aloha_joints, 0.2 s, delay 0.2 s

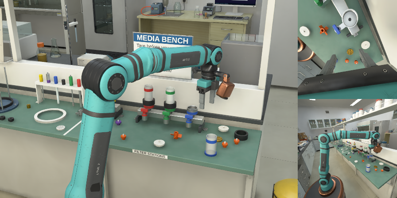R joints 27 10 88 1 82 85, 683 -315 163, 0 1 -100, 93 -37 0, 70. Camera -781 -561 796, 87 31 -38, 33 -94 -1
[0.471, 0.170, 1.534, 0.010, 1.435, 1.476, 0.64]

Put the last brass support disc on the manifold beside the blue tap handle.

[0.557, 0.196, 1.605, -0.002, 1.337, 1.052, 0.64]
